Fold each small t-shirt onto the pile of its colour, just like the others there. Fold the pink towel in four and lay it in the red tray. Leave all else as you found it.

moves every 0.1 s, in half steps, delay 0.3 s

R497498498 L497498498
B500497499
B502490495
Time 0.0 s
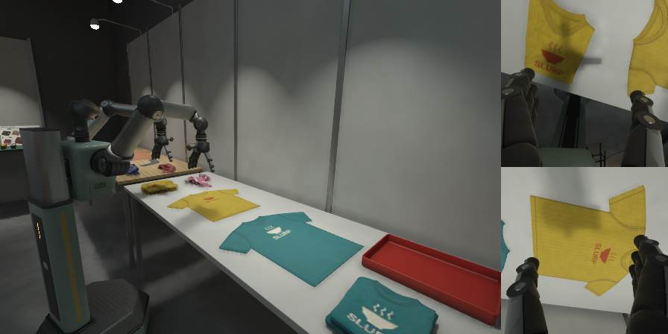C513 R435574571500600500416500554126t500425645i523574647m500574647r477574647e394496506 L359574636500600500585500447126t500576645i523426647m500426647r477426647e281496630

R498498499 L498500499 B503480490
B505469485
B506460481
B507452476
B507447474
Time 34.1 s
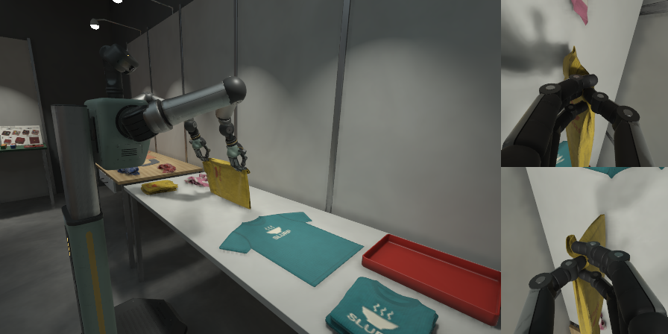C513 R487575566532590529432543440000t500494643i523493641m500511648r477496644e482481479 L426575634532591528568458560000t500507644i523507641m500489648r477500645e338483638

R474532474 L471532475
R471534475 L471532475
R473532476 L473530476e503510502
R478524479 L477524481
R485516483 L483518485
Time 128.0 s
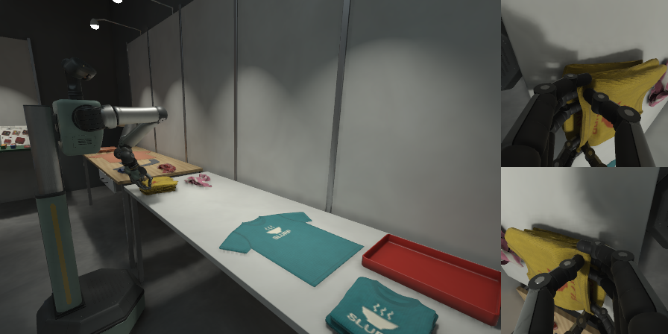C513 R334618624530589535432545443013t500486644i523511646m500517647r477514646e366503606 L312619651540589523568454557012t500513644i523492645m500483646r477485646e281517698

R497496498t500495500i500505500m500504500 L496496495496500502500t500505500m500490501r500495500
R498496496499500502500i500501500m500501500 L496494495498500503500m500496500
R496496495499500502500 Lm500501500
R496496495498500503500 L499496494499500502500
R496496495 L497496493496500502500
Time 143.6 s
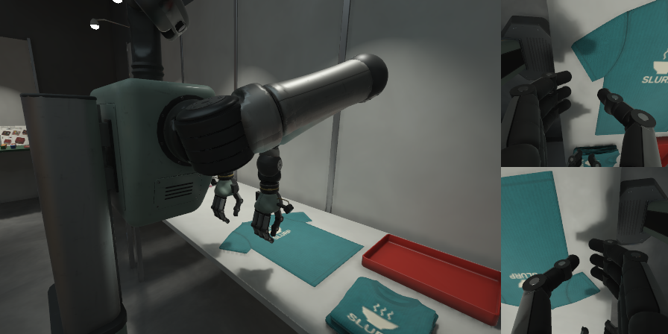C513 R515596428504600503425505434014t500484645i523515646m500515646r477515646e557481385 L481596463509600503576491564036t500528645i523474646m500474646r477474647e437494516

hold
hold
R514500497t500498500i500502500m500501500r500501500 L500498514t500502500i500499500m500499500r500499500
R529500495t500495500i500505500m500505500r500505500 L500500533499500502500t500504500i500496500m500496500r500496500
R545502495499500502500t500491500i500508500m500508500r500508500 L499502554498498503500
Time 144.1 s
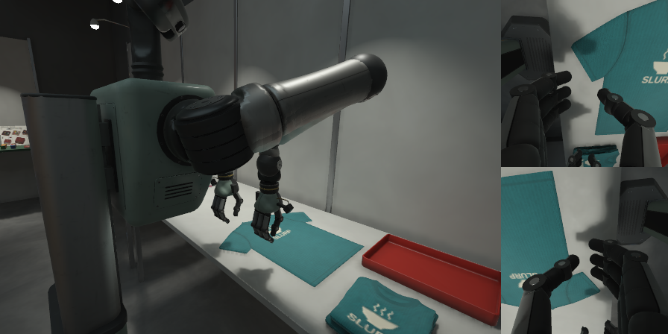C513 R515596429504600503425505434014t500484645i523515646m500515646r477515646e557481385 L480596463509600503576491564036t500528645i523474646m500474646r477474647e437494516

R554504496498500503500t500489500i500510500m500510500r500510500 L501506567500498504500
R559508497t500489500i500511500m500511500r500511500 L503508570500500504500m500499500r500499500
R559510497499498502500t500492500 L505510567500500504500
R558512498499498502500 L507514564500498504500
R557514500499500502500 L508516562500498504500
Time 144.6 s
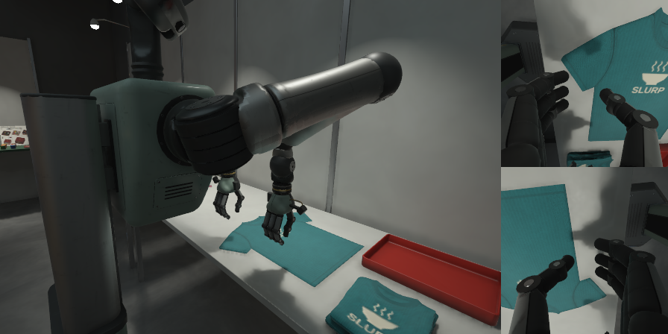C513 R529598428502600502425503434038t500472645i523527646m500527646r477527646e561483376 L481598480505600502576495565044t500531645i523470646m500470647r477470647e426495519

R556516502499500502500e507508488 L512518557498498503500e493504500
R553518502499500502500e509520489 L512518552498498503500
R551518506e513534487 L514520549
R549522505499500502500e510536495 L517524544501500503500
R548528506 L519528541
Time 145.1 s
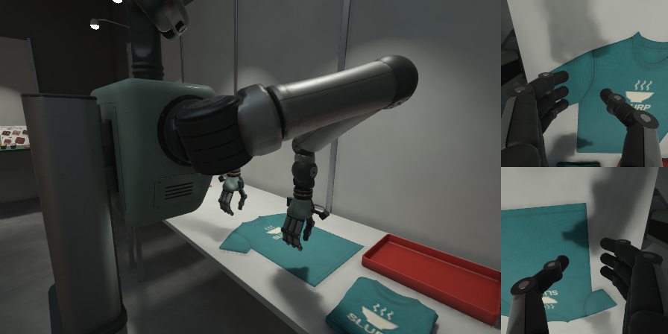C513 R543602428500600501425501434044t500469645i523530646m500530646r477530646e565486371 L484602495502600500575499566044t500531645i523470646m500470647r477470647e422497521

R547536508 L522534540
R543542510e506544506 L522544537
R540546511e505554510 L519546533
R532542509 L516540524
R524530508 L514528516
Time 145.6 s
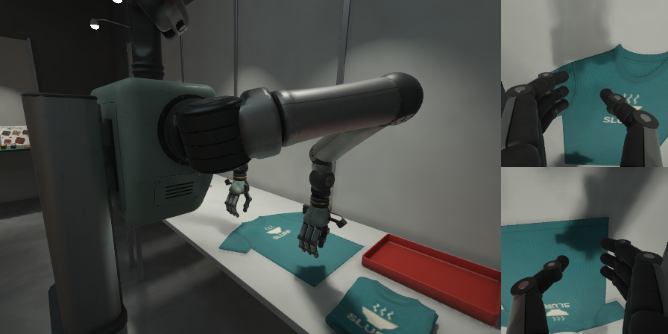C513 R557611431499600500425500433044t500469645i523530646m500530646r477530646e567496370 L489611507500600500575500566044t500531645i523470646m500470647r477470647e427502520

R511516502 L506516506
hold
hold
hold
R498508499 L499508497
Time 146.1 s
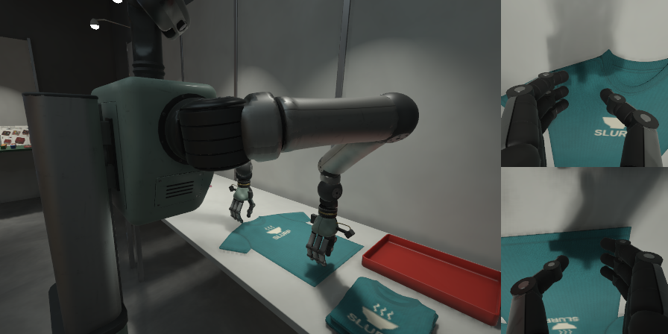C513 R562619433500600500425500433044t500469645i523530646m500530646r477530646e567502372 L492618511500600500575500566044t500531645i523470646m500470647r477470647e430506519

R500520500 L499520497
R498532499 L498534496
R498540499 L496540495500498500500
R498536499 L494536494
R499524497 L496524495
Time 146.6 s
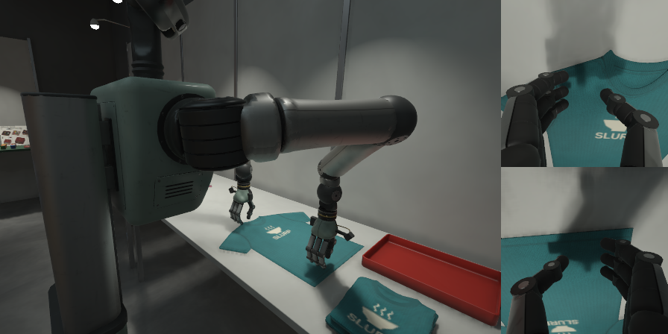C513 R562623433500600500425500433044t500469645i523530646m500530646r477530646e567504373 L492623511500600500575500566044t500531645i523470646m500470647r477470647e431508519

R499512497 L498512496
L499502497
R498498499
hold
R498498499
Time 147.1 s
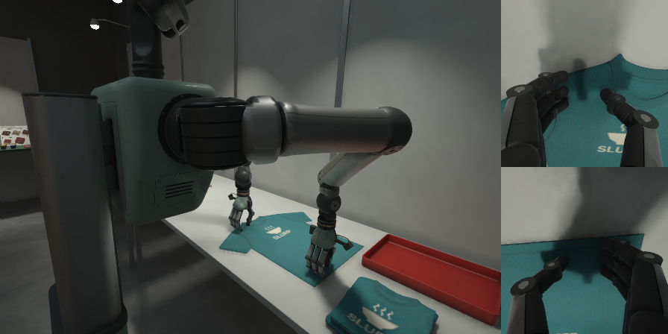C513 R562629433500600500425500433044t500469645i523530646m500530646r477530646e567509374 L492629510500600500574500567044t500531645i523470646m500470647r477470647e432512519

R498500499 L498500499
R498502499 L498502499
R499504497 L498504499
R499504497 L499504497
R498504499 L499504497
R498504499 L498504499
R499504497 L498506499
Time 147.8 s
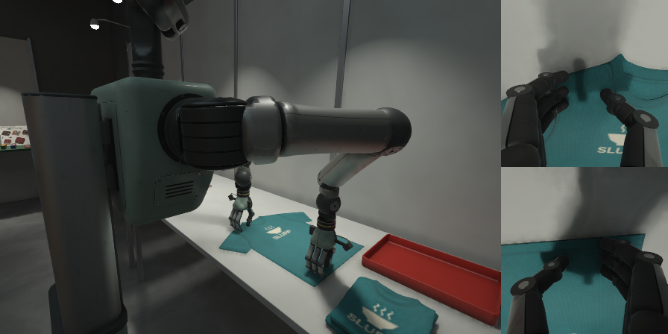C513 R562630433500600500425500433044t500469645i523530646m500530646r477530646e567509374 L491630510500600500574500567044t500531645i523470646m500470647r477470647e433513519

R499504497 L498504499
hold
R500504500
hold
R499504497i500500501m500500501
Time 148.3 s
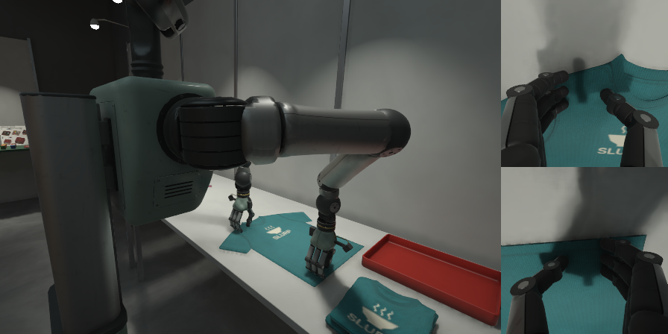C513 R562630433500600500425500433044t500468645i523530646m500530646r477530646e567510375 L492630510500600500574500567044t500531645i523470646m500470646r477470646e433513519

hold
Lt500501501m500500501
Rt500499501
Rt500501500i500498500m500498500r500499500 Lt500499500i500501500m500501500r500502500
Rt500505500i500495500m500494500r500495500 Lt500495500i500505500m500505500r500505500
hold
Rt500505500i500495500m500494500r500495500 Lt500495500i500505500m500505500r500505500
Rt500505500i500495500m500494500r500496500 L497502498t500495500i500505500m500505500r500504500
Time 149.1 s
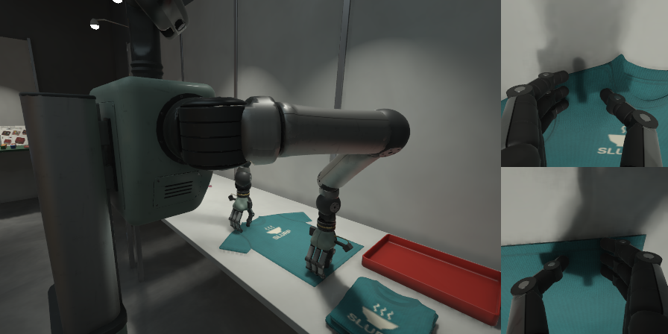C513 R562630433500600500425500433041t500470645i523529647m500528647r477529646e566510375 L492630510500600500574500567042t500531645i523471646m500471646r477471646e433513519

Rt500505500i500495500m500495500r500496500 Lt500495500i500505500m500505500r500504500
Rt500505500i500495500m500495500r500496500 L498504499t500495500i500505500m500504500r500504500
R498502496t500505500i500496500m500495500r500496500 Lt500495500i500505500m500504500r500504500
Rt500504500i500496500m500495500r500496500 L497504498t500495500i500505500m500504500r500504500
R499504497t500504500i500496500m500495500r500496500 Lt500495500i500505500m500504500r500504500
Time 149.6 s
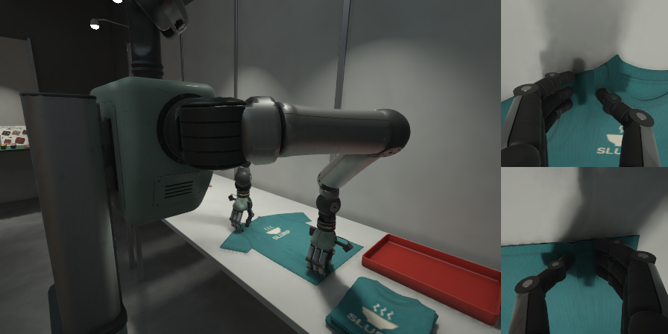C513 R562630433500600500425500433027t500476645i523521646m500521647r477522646e566510375 L492630510500600500574499567028t500524645i523479646m500478646r477478646e433513519

Rt500504500i500496500m500495500r500496500 Lt500495500i500505500m500504500r500504500
Rt500504500i500496500m500495500r500496500 Lt500495500i500505500m500504500r500504500
Rt500504500i500496500m500495500r500496500 Lt500496500i500505500m500504500r500504500
Rt500504500i500496500m500495500r500496500 Lt500496500i500505500m500504500r500504500
Rt500504500i500496500m500495500r500496500 Lt500496500i500505500m500504500r500504500
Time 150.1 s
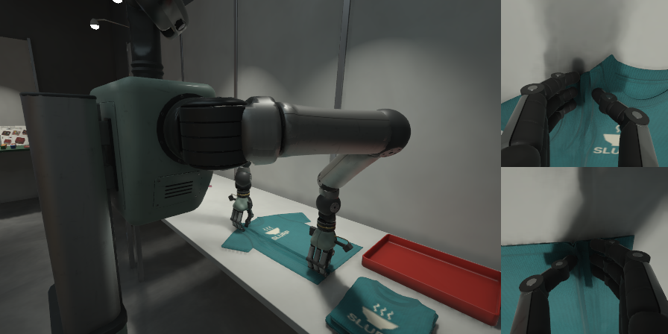C513 R562630433500600500425500433014t500482645i523515646m500514647r477516646e567510375 L492630510501600501574499567015t500518645i523487647m500485646r477484646e433513519

Rt500504500i500496500m500495500r500496500 Lt500496501i500505500m500504501r500504501
Rt500504500m500495500r500496500 Lt500496501i500505500m500504501r500504501
Rt500505500i500496501m500495500r500496501 L497506498t500496500i500505500m500504500r500504500
Rm500495500r500496501 L497506498t500494500i500506500m500506500r500506500
Rt500505500i500496500m500494500r500495500 Lt500499500i500506500m500506500r500506500
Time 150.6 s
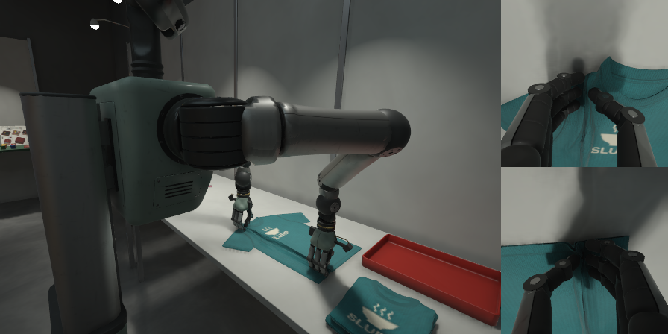C513 R562630433500600500425500433004t500486645i523510646m500508647r477510646e567510375 L492630510501600501574499567006t500513645i523493647m500490647r477489647e433513519

Rt500505500i500495500m500494499r500494500 L497504498m500506500r500506500
Rt500501500i500495500m500498499r500494500 Li500504499m500507499r500507499
Rt500501499i500495500r500494500 Lt500497499m500503499r500502499
R499506497t500505498i500499499m500495498r500498499 Lt500491497i500505498m500504498r500503498
R499504497t500510496i500498498m500493497r500497498 Lt500487495i500507497m500507497r500505498
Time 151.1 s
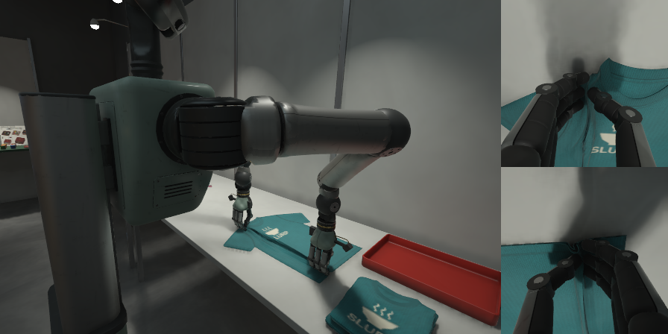C513 R562630433500600500425500433002t500487646i523504647m500506648r477504647e567509375 L492629510500600500574499567002t500514646i523498648m500494648r477496647e433513519

Rt500515494i500496497m500490496r500495497 Lt500484493i500508496m500509496r500507497
Rt500516493i500495498 L497504498
hold
Rr500496498
hold
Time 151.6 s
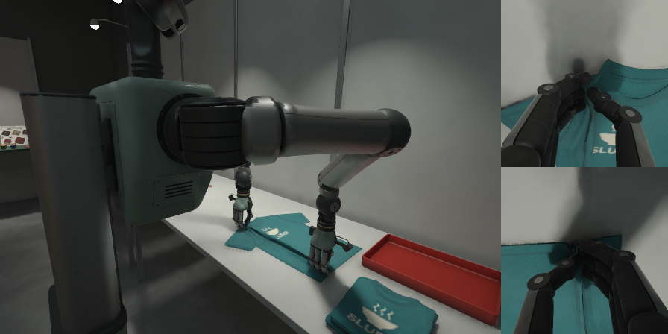C513 R562630433500600500425500433000t500489645i523500645m500507648r477501646e567509375 L492630510500600500574499567001t500512646i523500646m500494647r477497646e433513519

R499504497
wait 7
R498506496
hold
R499504497
L496506500
hold
L497504498
L497504498499500502500
hold
hold
hold
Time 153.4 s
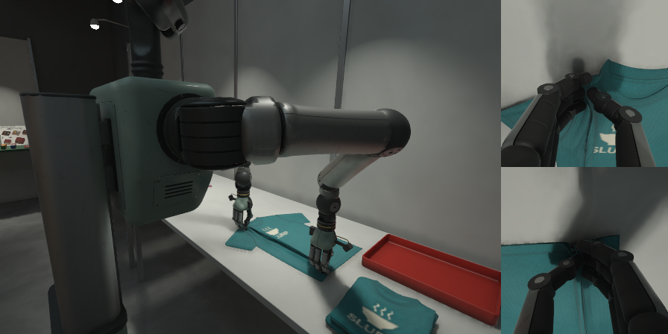C513 R562630433500600500425500433000t500489645i523499645m500507648r477500645e566510375 L492630510500600500574500567001t500512646i523500646m500493647r477497646e433513519

R498492496 L497494498
R498478496 L495480497
R498462496t500513494 L497462498
R496448495 L497448498
R496440495m500487495 L495442497
R494442494 L495442497
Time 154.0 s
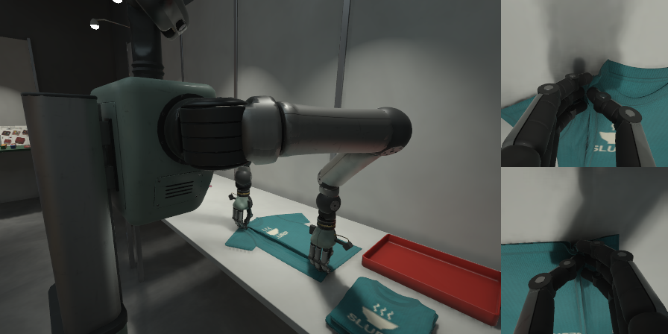C513 R562627433500600500425500433000t500491644i523498644m500508648r477499645e567507373 L492627510500600500574500567001t500512645i523501646m500493648r477500645e431511519

R496442495 L497442498
R498444496501500498500t500511495 L497444498501500498500
R495444497 L495444497
R494442494501500498500e496462491 L494444494503500499500e491466499
R494442494501500498500 L494442494
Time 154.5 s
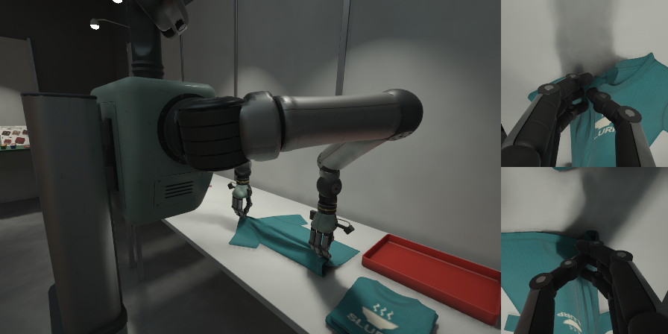C513 R561610432501600501425501433000t500492644i523498644m500508649r477499645e568498368 L491610509501600500574499567001t500512645i523501646m500493648r477500645e427503520

R494442494501500498500 L494442494501500498500
R494444494501500498500 L494444494501500498500
R494444494501500498500 L494444494
R494444494501500498500 L493442496501500498500
R494444494501500498500 L492442495e487468494
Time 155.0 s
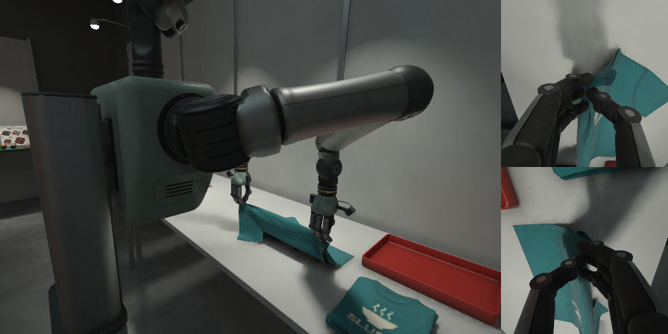C513 R560596431502600502425503433000t500493644i523498644m500509649r477499645e567488364 L490597508502600502574497567001t500512645i523501646m500493648r477501645e422494520

R493442493501500498500 L493442493503500499500e491458492
R493442493501500498500 L493444493503500499500e493454489
R493444493501500498500i500499500m500488495r500499500 L494444491e490458489
R492446490501500498500 L492444490501500498500e489458488
R491444492t500507497i500501500m500490495r500501500 L491442492e488454485
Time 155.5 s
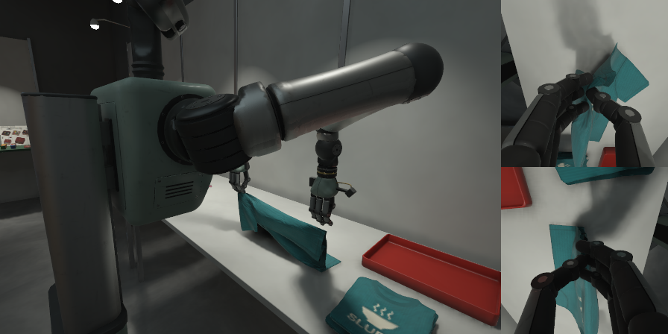C513 R559579430504600503426505433000t500496643i523498644m500507649r477497644e565480358 L488580507504600503574495567001t500511645i523502646m500492648r477502644e418484519

R489446491501500498500t500506497m500491495r500502500 L489444491e488460485
R487446490i500501500e482460487 L487446490e486468489
R489444488501500498500e478450486 L489444488503500499500e485466486
R487444487t500498501i500504502m500494498r500504502e481458486 L487444487e486460482
R484446488501500498500t500497501m500495498e483468485 L485444486501500498500e483462482
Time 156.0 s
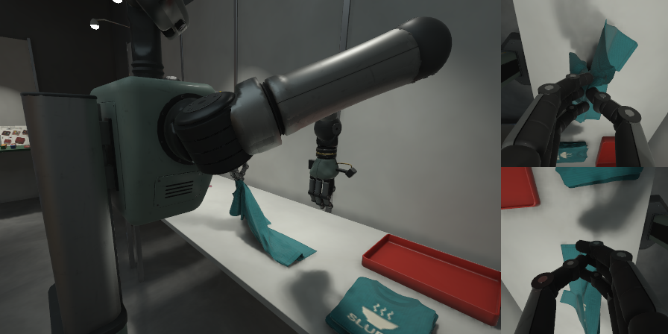C513 R557566428505600505426507434000t500496643i523498644m500508648r477498644e562472354 L486566505505600504574494567001t500511645i523502646m500492648r477502644e413473515

R487446487e479464485 L487446487e482462479
R487446487e475458484 L486446489501500498500e482460477
R485446486501500498500e476464482 L485444486e481464478
R483446485e481472481 L483444485e483472482
R483446485e475468480 L483446485501500498500e481470478
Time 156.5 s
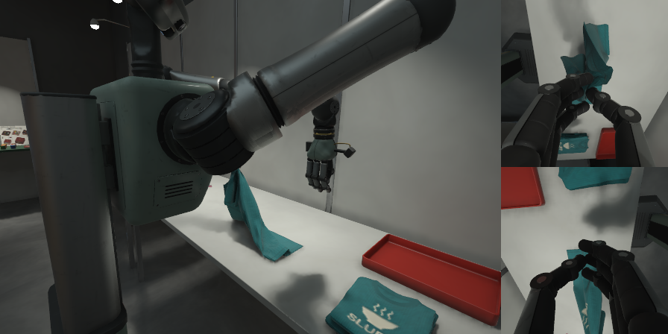C513 R554552425506600505426508434000t500493643i523502646m500508648r477502646e556460348 L483552502506600505574492567001t500511645i523502646m500492648r477502644e407463510

R483448485501500498500e469462481 L483448485e479464473
R484458488e476472485 L487456487e486472477
R489468491e486484492 L489468491502500501500
R496484495 L496484495
L499496497
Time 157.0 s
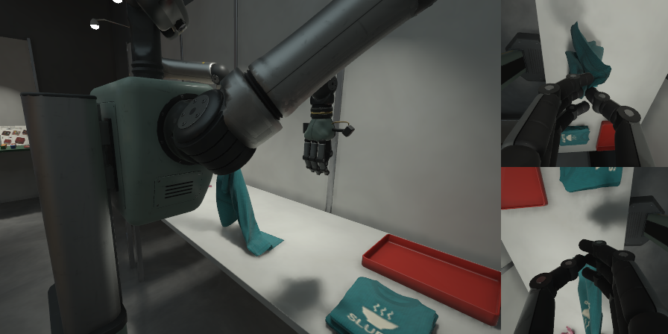C513 R549536421508599507426511434000t500493643i523502646m500507648r477502646e550452342 L479536499508600506574490567001t500510645i523502645m500492648r477502644e400454504

hold
hold
hold
hold
hold
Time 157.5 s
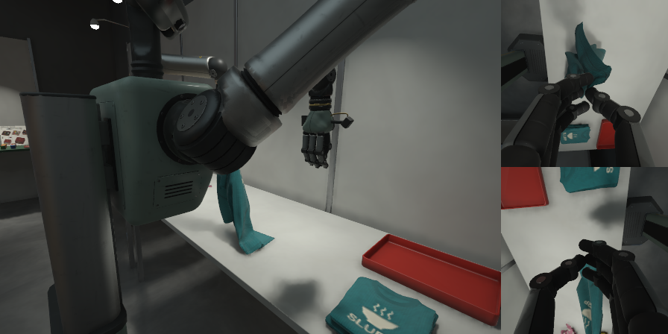C513 R549535421508599506426510434000t500493643i523502646m500507648r477502646e549451342 L479535498507600507574490566001t500510645i523502645m500492648r477502644e400453503

hold
hold
Rt500501500
hold
hold
